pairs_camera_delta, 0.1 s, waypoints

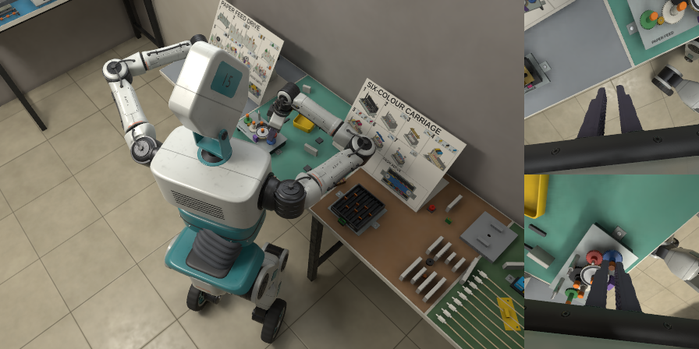R 35 -151 1638, -21 47 86, -34 79 -51, 11. L -205 -309 1702, 5 57 82, 39 75 -54, 19. Base. Camera 2150, -6 -57 -82

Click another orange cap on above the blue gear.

R: position x=+1 y=+1 z=+1 rotation rx=-0.3 ry=+0.2 rz=-0.1 grip=-11 | L: position x=+0 y=+0 z=+0 rotation rx=-0.2 ry=+0.0 rz=-0.7 | base forward=+0 left=+0 turn_left=+0.0
